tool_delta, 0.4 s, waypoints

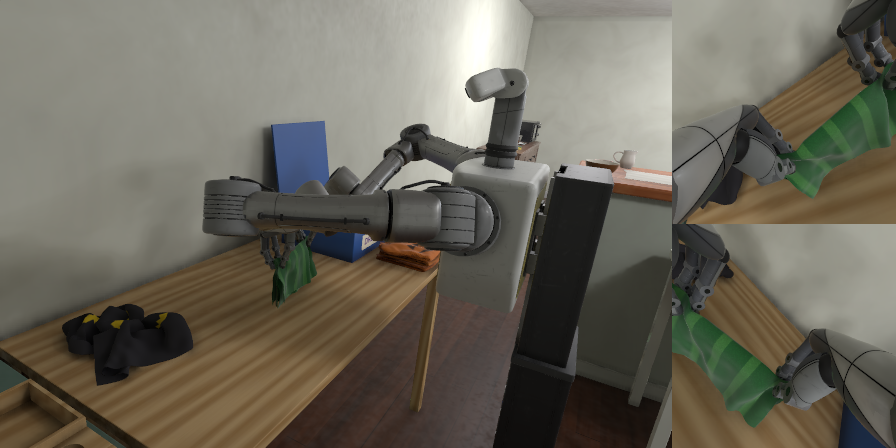R -65 494 1328, 1 100 0, -97 1 23, 0, tips 17 39 134, 26 53 135, 10 56 136, -11 51 132. L -126 494 1154, 1 100 -1, 90 -1 -44, 0, tips 17 -38 134, 26 -54 136, 5 -54 136, -11 -51 132. Base. Camera 1426, 2 31 95, 100 -7 0

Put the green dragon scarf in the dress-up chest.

R506533378505501520500t506544477i492476487m496484492r500501500 L485436378495500520500t506456477i491526486m500515492r500499500 B500500500
